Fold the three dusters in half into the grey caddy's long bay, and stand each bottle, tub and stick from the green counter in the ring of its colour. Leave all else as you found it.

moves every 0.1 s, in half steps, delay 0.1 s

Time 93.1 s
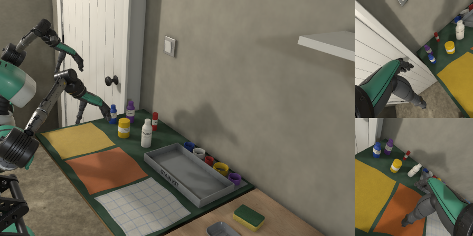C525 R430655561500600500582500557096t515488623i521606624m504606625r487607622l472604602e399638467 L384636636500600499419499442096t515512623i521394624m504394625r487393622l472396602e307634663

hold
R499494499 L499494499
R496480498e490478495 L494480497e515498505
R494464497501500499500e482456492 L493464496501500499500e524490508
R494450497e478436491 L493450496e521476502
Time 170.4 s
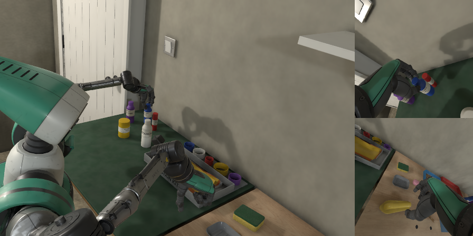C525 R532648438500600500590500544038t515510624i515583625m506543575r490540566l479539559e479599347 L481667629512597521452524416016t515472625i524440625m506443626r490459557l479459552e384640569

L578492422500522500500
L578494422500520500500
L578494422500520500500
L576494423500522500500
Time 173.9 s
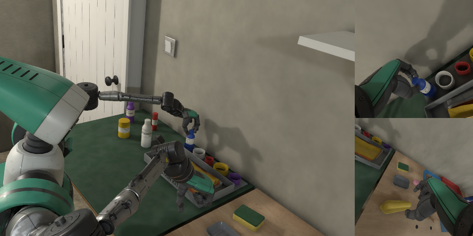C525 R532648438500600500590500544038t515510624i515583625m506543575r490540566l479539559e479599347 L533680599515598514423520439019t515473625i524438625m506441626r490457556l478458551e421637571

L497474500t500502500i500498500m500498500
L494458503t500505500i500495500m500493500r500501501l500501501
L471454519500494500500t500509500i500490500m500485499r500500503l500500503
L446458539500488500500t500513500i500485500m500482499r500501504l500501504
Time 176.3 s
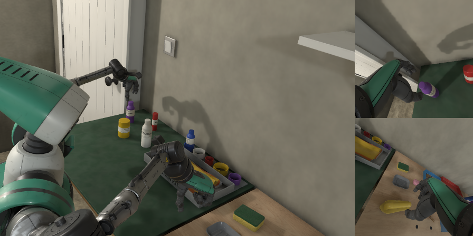C525 R532648438500600500590500544038t515510624i515583625m506543575r490540566l479539559e479600347 L455667654504599513470514406062t515491625i524415625m507414625r490460566l478461560e384640569

L500502500t500498500i500503500m500503500
L500512500t500496500i500505500m500505500
L500522500m500505500
L500532500t500496500i500505500m500505500
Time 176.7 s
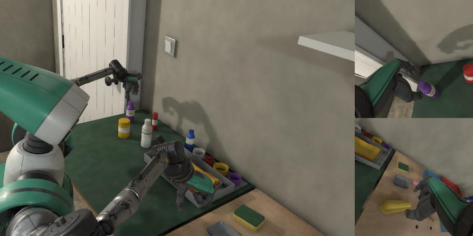C525 R532648438500600500590500544038t515510624i515583625m506543575r490540566l479539559e479600347 L455669654504599513470514406056t515489625i524419625m507418625r490460566l478461560e384640569

L499538501t500496500i500505500m500505500
L499538501i500505500m500505500
L500530500t500496500i500505500m500505500
L499516499t500496500i500505500m500505500
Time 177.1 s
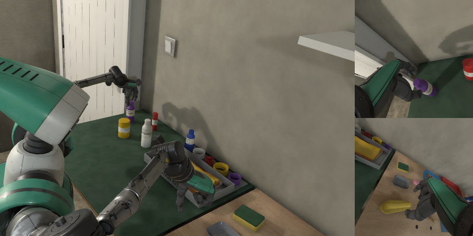C525 R532648438500600500590500544038t515510624i515583625m506543575r490540566l479539559e479600347 L455676655504599513470514406046t515485625i524425625m507424625r490460566l478461560e383640568

Lt500496500i500505500m500505500
L500500500t500495500i500505500m500505500
Lt500495500i500505500m500505500
Lt500495500i500505500m500505500
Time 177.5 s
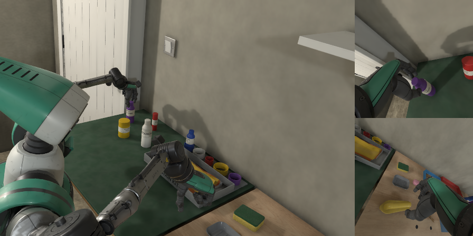C525 R532648438500600500590500544038t515510624i515583625m506543575r490540566l479539559e479600347 L455678655504599513470514406035t515480625i524431625m506430625r490460566l478461560e382641568

Lt500495500i500506500m500505500
Lt500494500i500506500m500505500
Lt499494500i500506500m500505500
Lt499497500i500506500m500506500
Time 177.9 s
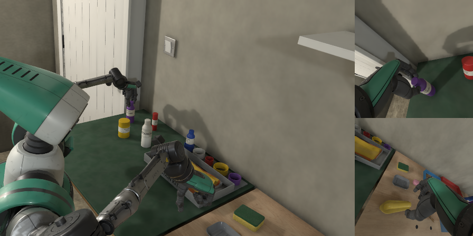C525 R532648438500600500590500544038t515510624i515583625m506543575r490540566l479539559e479600347 L455678655504599513470514406023t515474625i524437626m506436626r490460566l478461560e383641568

Lt500500499i500501500m500506500
Lt500496499i499502499m500501499
Lt501489497i499505498m500502498r500500499l501500499
Lt501483497i499508498m499504498r500500497l501500497
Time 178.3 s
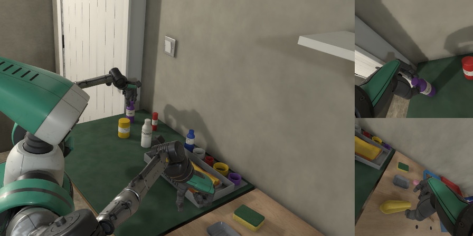C525 R532648438500600500590500544038t515510624i515583625m506543575r490540566l479539559e479600347 L455678655504599513470514406021t515475625i524439626m507440626r490460566l478461560e383641568

Lt502482496i499509498m499506498
Li498509497m499507497r500500497l501500497
L500498500i498510497r500500497l501500497
L500486500
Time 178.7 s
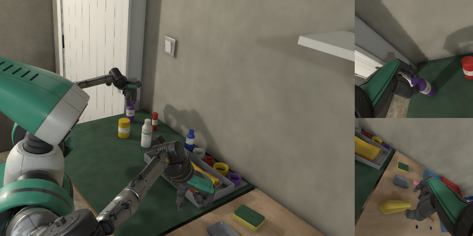C525 R532648438500600500590500544038t515510624i515583625m506543575r490540566l479539559e479600347 L455678655504599513470514406018t514472625i524439626m506440625r490460563l479461556e383641568

L501472499t503483495r500500497l500500498
L507448490500502500500r500499497l500500498
L519430477500506500500t503482495l500500498
L543440452500516500500i497511496r500499498l500499498
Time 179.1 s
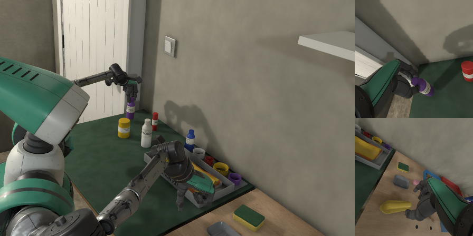C525 R532648438500600500590500544038t515510624i515583625m506543575r490540566l479539559e479600347 L456670654504599513469514406018t514472625i525439626m506440625r490460559l479461554e383640568

L563466430500522500500
L575484419500524500500r500499498l500499499
L578492416500526500500
L579494415500526500500
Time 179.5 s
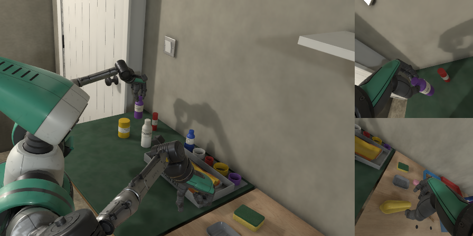C525 R532648438500600500590500544038t515510624i515583625m506543575r490540566l479539559e479600347 L470664639507599513455514412018t514472625i524439626m506440625r490459557l478460552e384639569

L579494415500526500500t502482495r499499499l500499499
L579492415500526500500
L578492413500526500500
L579494415500526500500
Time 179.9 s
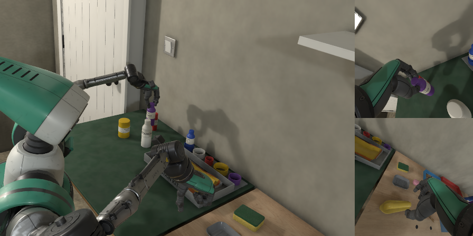C525 R532648438500600500590500544038t515510624i515583625m506543575r490540566l479539559e479600347 L486663622508599512439514422018t514472625i524439626m506440625r490458556l478459551e388638570

L581494416499528499500
L582494418499530499500
L582494418500532500500e551488507
L582496421500534500500e554484507
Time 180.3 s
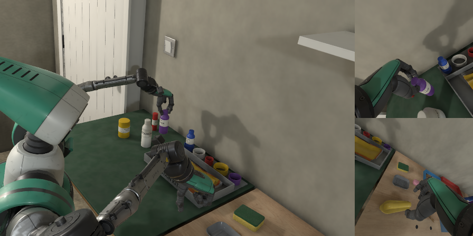C525 R532648438500600500590500544038t515510624i515583625m506543575r490540566l479539559e479600347 L503662604511599509425514436018t514472625i524439626m506440625r490458556l478458551e396637572

L583496422500536500500e556484505
L582500421500534500500e562488502
L582498418500528500500e564488498
L579496415499524499500e564486495
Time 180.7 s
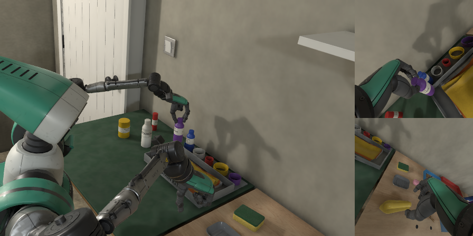C525 R532648438500600500590500544038t515510624i515583625m506543575r490540566l479539559e479599347 L521662588512599507411514456018t514472625i524439626m506440625r490458556l478458551e408634572

L575496413499522499500
L572498410500522500500
L574498412501522499500
L575498411500522497500
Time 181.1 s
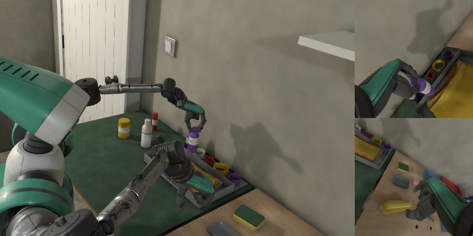C525 R532648438500600500590500544038t515510624i515583625m506543575r490540566l479539559e479600347 L537661569513599504405513471018t514472625i524439626m506440625r490458556l478458551e423632571

L574500412499520499500
L574498412500520500500e576488467
L576498415500520500500e578486460
L583500425500520500500
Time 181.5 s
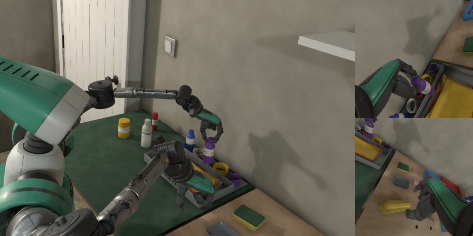C525 R532648438500600500590500544038t515510624i515583625m506543575r490540566l479539559e479599347 L553662551513599502402513486018t514472625i524439626m506440625r490458556l478458551e438630565

L593508441499518499500
L594512472
L590516503
L569514518501500499500
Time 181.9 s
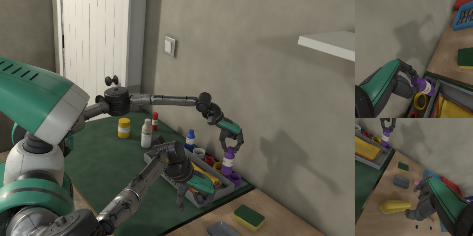C525 R532648438500600500590500544038t515510624i515583625m506543575r490540566l479539559e479599347 L572663542513599500401513495018t514472625i524439626m506440625r490458556l478458551e456630553

L542510516
L517504512
L504498507
hold
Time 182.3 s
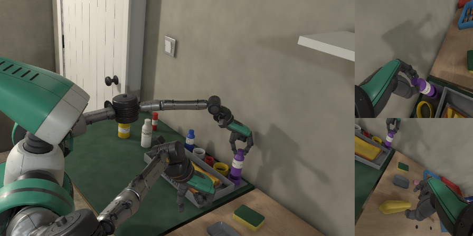C525 R532648438500600500590500544038t515510624i515583625m506543575r490540566l479539559e479599347 L580666544513599501401513496018t514472625i524439626m506440625r490458556l478458551e466632543

hold
hold
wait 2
L499496501
hold
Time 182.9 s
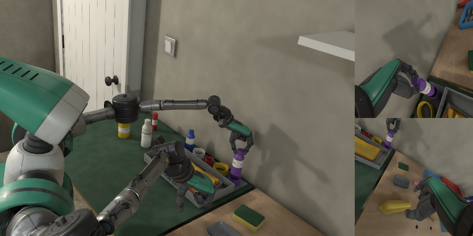C525 R532648438500600500590500544038t515510624i515583625m506543575r490540566l479539559e479599347 L580665544514599501401514496018t514472625i524439626m506440625r490458556l478458551e466632543

hold
hold
L501506501497500500500
L501514504494500500500
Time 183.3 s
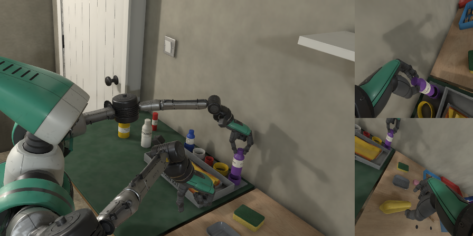C525 R532648438500600500590500544038t515510624i515583625m506543575r490540566l479539559e479599347 L580665545514599501401514495018t514472625i524439626m506440625r490458556l478458551e466632543

L501526504
L501532501
L500532500
L499526499
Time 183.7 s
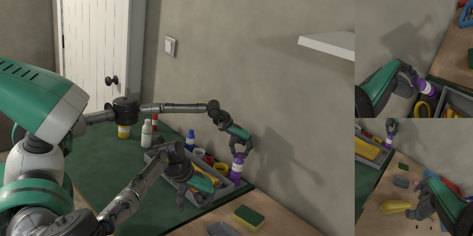C525 R532648438500600500590500544038t515510624i515583625m506543575r490540566l479539559e479599347 L581671545514599498401514495018t514472625i524439626m506440625r490458556l478458551e466634543

L497522500
L500518500
L500508500
hold
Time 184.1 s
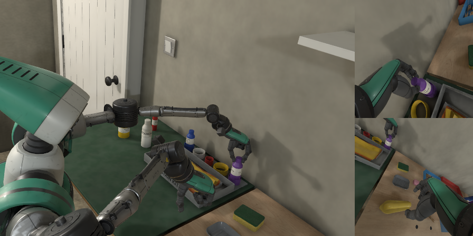C525 R532648438500600500590500544038t515510624i515583625m506543575r490540566l479539559e479599347 L581676545514599498401514495018t514472625i524439626m506440625r490458556l478458551e466637544

hold
L500500500
hold
Lt502487496i499509497m500504498r500499500
L500498500t501495499i500503499m500501499e500492500
L499494501t500501500i500499500m500499500r500501500
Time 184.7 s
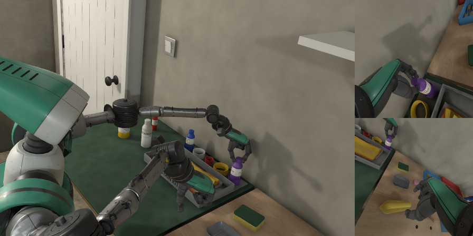C525 R532648438500600500590500544038t515510624i515583625m506543575r490540566l479539559e479599347 L580676545514599498401514495018t514472625i524439626m506440625r490458556l478458551e466637543

L499488501t500501500i499498500m500499500r500501500
L497480500t500502500i499498500m500498500
L493460501t500502500i500498500m500498500
L481446509500496500500t500505500i500493500m500494500r500500501l500501501
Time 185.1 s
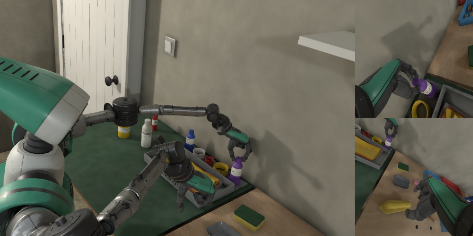C525 R532648438500600500590500544038t515510624i515583625m506543575r490540566l479539559e479599347 L580674545514599498401514495022t514475625i524437626m506438625r490458556l478458551e466635544

L452458528500486500500t501509499i500488499m500489500r500502503
L421486547500478500500t501512499i500485499m500484500r500501506l501502505
L400502558500476500500t501515499i500484499m501482500r500501504l501501504e404492585
L398506557500474500500t501517500i500483500m501482500r500500503l501502504e403496572
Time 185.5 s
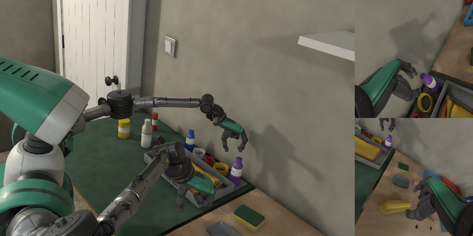C525 R532648438500600500590500544038t515510624i515583625m506543575r490540566l479539559e479599347 L569666552514599500402514485047t514485624i524423625m506424625r490460560l478460554e451632557

L399508556500474500500t500518500i500483500m500482500r500500502l500500504e409498558
L401510555500474503500t500514500i500486500m500485500r500500502e409500546
L402508556500474503500t500507500m500491500r500500502
L402508556500474503500r500500502l501500502
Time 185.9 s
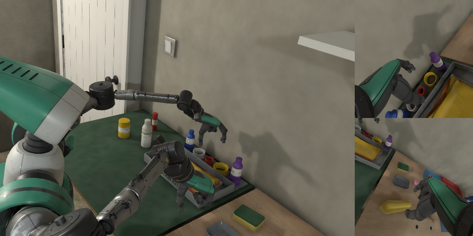C525 R532648438500600500590500544038t515510624i515583625m506543575r490540566l479539559e479599347 L550668562514599503406515469084t515504624i524404625m506404625r490460563l478461558e437631566

L400510558500474503500i500499500r500500502
L400508558499474501500r500500502
L400508558500474500500
L400508558501474501500
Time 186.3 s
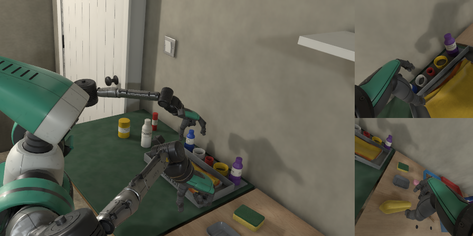C525 R532648438500600500590500544038t515510624i515583625m506543575r490540566l479539559e479599347 L530670574513599505414514452090t515506624i524401625m506401625r490460565l479461560e418634571

L400508558500474503500
L400508558500474503500
L401508555500474503500
L402508556501474501500
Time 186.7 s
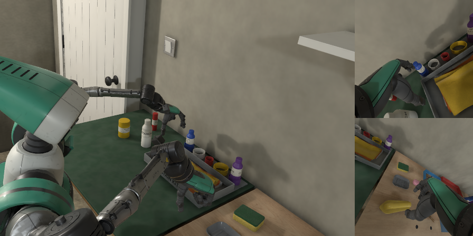C525 R532648438500600500590500544038t515510624i515583625m506543575r490540566l479539559e479599347 L509671585512599508424514437090t515506624i524401625m506401625r490460566l479461560e400637572

L402508556501474501500
L402508556499474501500e426518479
L402508556499474501500e429520476
L402508556500474503500e434522474
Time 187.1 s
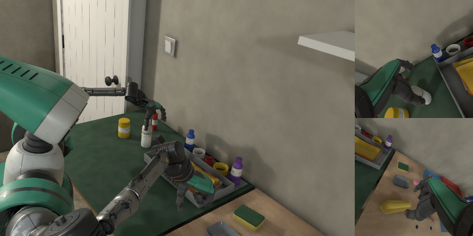C525 R532648438500600500590500544038t515510624i515583625m506543575r490540566l479539559e479599347 L488673597510599510437514423090t515506624i524401625m506401625r490460566l479461560e383640568

L402506556501474501500
L402508553501476501500
L413506548500478500500
L426506541500480500500
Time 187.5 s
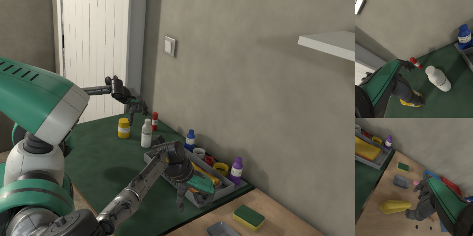C525 R532648438500600500590500544038t515510624i515583625m506543575r490540566l479539559e479600347 L468674608507599512452514413090t515506624i524401625m506401625r490460566l479461560e370644562

L444504533501484501500
L460502524500490503500e483510488
L478500512499494501500
L493500504500498500500
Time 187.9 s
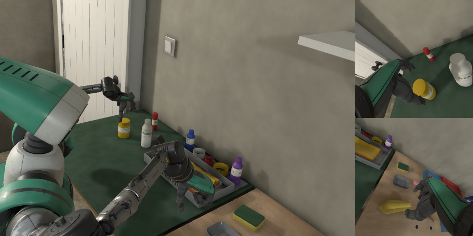C525 R532648438500600500590500544038t515510624i515583625m506543575r490540566l479539559e479600347 L455676615505599513462514408090t515506624i524401625m506401625r490460566l479461560e364645558

hold
hold
hold
hold
L501512499t500494500i500505500m500505500
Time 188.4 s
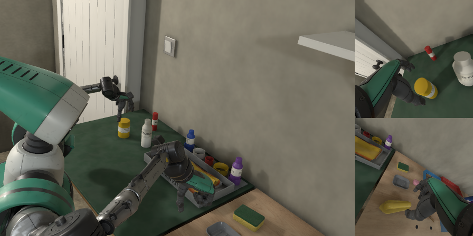C525 R532648438500600500590500544038t515510624i515583625m506543575r490540566l479539559e479599347 L454676616505599513463514408090t515506624i524401625m506401625r490460566l479461560e363645557

L501524499
L500536497t500495500i500505500m500505500
L500540497t500495500i500505500m500505500
L500538500t500495500i500505500m500505500
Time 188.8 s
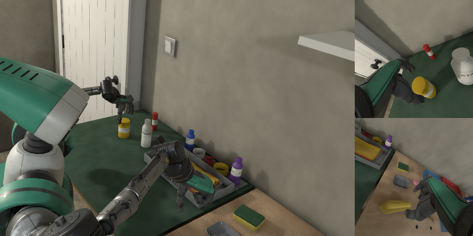C525 R532648438500600500590500544038t515510624i515583625m506543575r490540566l479539559e479599347 L454680616505599513463514408079t515500624i524406625m506405625r490460566l479461560e363645557

L500530500t500495500i500505500m500505500
Lt500495500i500505500m500505500
L499504499t500495500i500505500m500505500
Lt500495500i500505500m500505500
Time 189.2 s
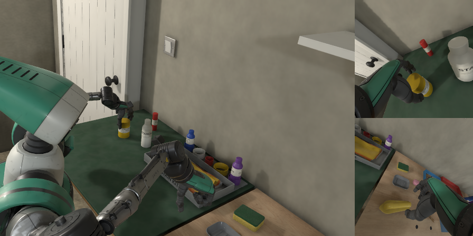C525 R532648438500600500590500544038t515510624i515583625m506543575r490540566l479539559e479599347 L454686616505599513463514408068t515494624i524412625m506412625r490460566l479461560e362645557

L500500500t500495500i500505500m500505500
Lt500496500i500505500m500505500
Lt500496500i500505500m500505500
Lt500496500i500505500m500505500
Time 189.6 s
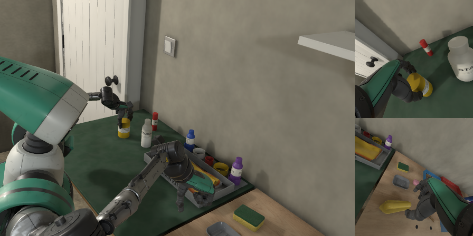C525 R532648438500600500590500544038t515510624i515583625m506543575r490540566l479539559e479599347 L454686616505599513463514408056t515489624i524418625m506418625r490460566l479461560e362645557

Lt500501500i500505500m500505500
Li500505500m500505500
Li500505500m500501500
Lt500494500i500501500m500501500l500500499
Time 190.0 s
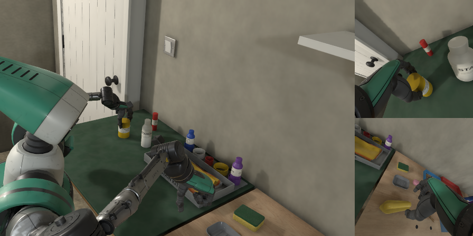C525 R532648438500600500590500544038t515510624i515583625m506543575r490540566l479539559e479599347 L454686616505599513463514408050t515489624i524424625m506423626r490460566l479461560e362645557

Lt501486499i499502500m500503499r500500498l500500498
Lt501480498i499505499m500507498r500500497l501500497
Lt501483498
Lt501483497i499509498m500510497r500500497l501500497
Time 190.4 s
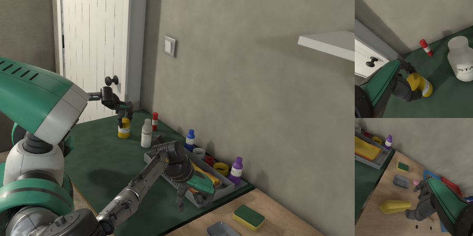C525 R532648438500600500590500544038t515510624i515583625m506543575r490540566l479539559e479599347 L454686615505599513463514408047t515486624i524424626m506423626r490460564l479461558e362645557

L500498500r500500497
L500488500l500500498
L499474499m500509498r500500497l500500498
L495448491e499506499
L491428481r500499497l500499498e496506496
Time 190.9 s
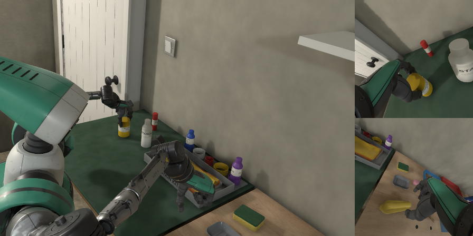C525 R532648438500600500590500544038t515510624i515583625m506543575r490540566l479539559e479599347 L454684616505599513463514408047t515486624i523425625m506424625r490460560l479461555e362645557

L485432451e486508488
L483452423500504500500
L506472407500512500500r500499499l500499498
L537488405500520500500
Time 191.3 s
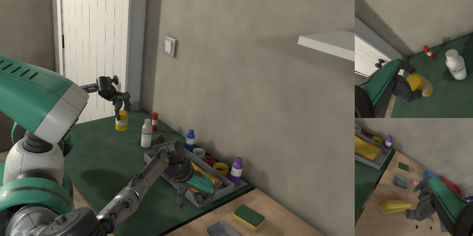C525 R532648438500600500590500544038t515510624i515583625m506543575r490540566l479539559e479599347 L452672606506599513462514409047t515486624i523425625m506424625r490459558l479460553e359647554

L564496407499528501500e525498521
L576498415499530501500r499499499l500499499
L585500426500530500500
L590500435500532500500
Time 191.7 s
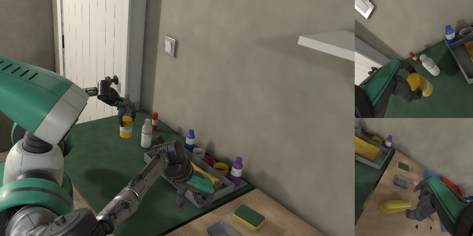C525 R532648438500600500590500544038t515510624i515583625m506543575r490540566l479539559e479599347 L463670588507599512447514416047t515486624i523425625m506424625r490458557l478459551e363646557

L597500445500532500500
L602502454500532500500
L607502465499532499500
L608502473499532499500
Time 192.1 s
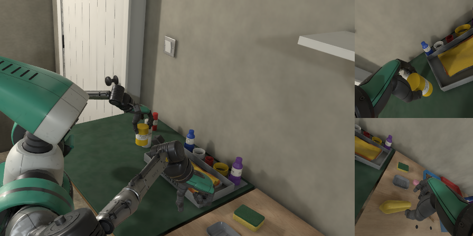C525 R532648438500600500590500544038t515510624i515583625m506543575r490540566l479539559e479599347 L483671576509599510429514431047t515486624i523425625m506424625r490458556l478458551e377641566

L608502478500532500500
L610502480501532499500
L610502480500532497500
L610500480500532497500
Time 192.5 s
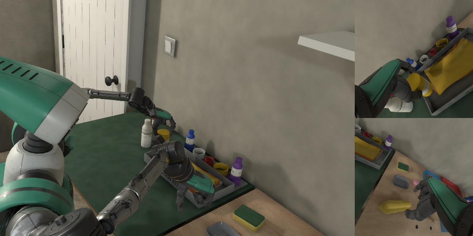C525 R532648438500600500590500544038t515510624i515583625m506543575r490540566l479539559e479599347 L506672571511599507415513449047t515486624i523425625m506424625r490458556l478458551e396638572

L610500480501532499500e596484500
L611500481500532497500e595484493
L610500482500532497500e597488486
L608502481499532499500e598494479
